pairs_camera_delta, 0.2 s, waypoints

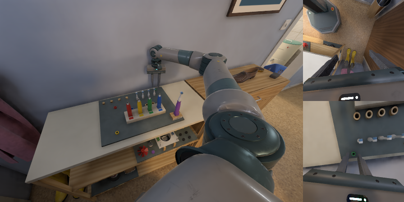R 31 -122 898, 0 72 70, -100 6 -6, 34. L -634 322 150, 0 72 70, -72 48 -50, 128. Base. Head -44 44. Camera 594, 0 -72 -70

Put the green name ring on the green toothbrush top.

R: position x=-1 y=+22 z=+20 rotation rx=+0.0 ry=+0.4 rz=+0.3 | L: position x=+0 y=+0 z=+0 rotation rx=+0.0 ry=+0.0 rz=+0.0 | base forward=+0 left=+1 turn_left=+0.1
